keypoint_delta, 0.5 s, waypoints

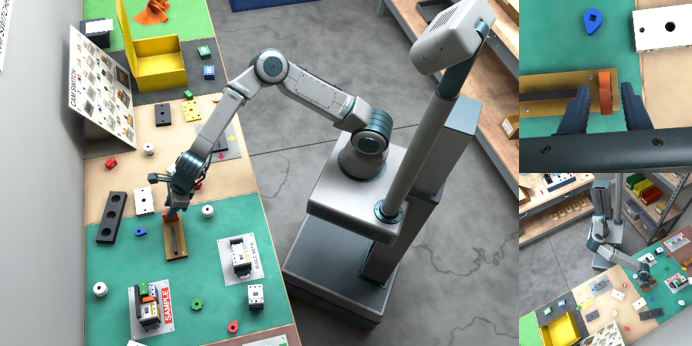R -279 1175 684, -41 91 -9, -23 0 97, 32. Base. Camera 1263, 0 82 57, 100 0 0

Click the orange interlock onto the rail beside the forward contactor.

R501500500493500532507500469 B500500500
